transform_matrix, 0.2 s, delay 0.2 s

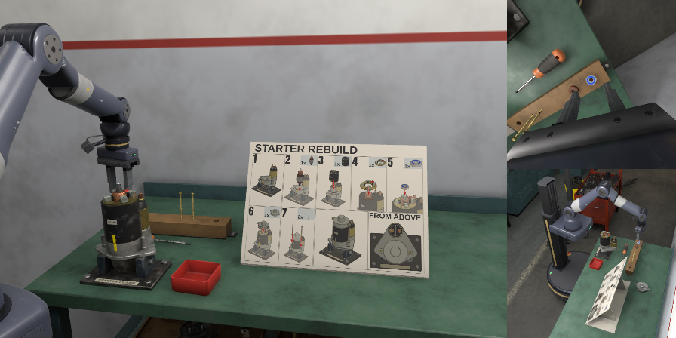R 623 130 116, -1 1 -100, 7 100 1, 46. Camera -300 -674 495, 88 38 -27, 39 -92 -2
matrix: -0.997 0.074 -0.013 0.623 0.074 0.997 0.010 0.130 0.014 0.009 -1.000 0.116; gripper: 0.046

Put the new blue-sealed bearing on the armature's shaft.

matrix: -1.000 0.005 -0.002 0.625 0.005 1.000 -0.006 0.131 0.002 -0.006 -1.000 0.092
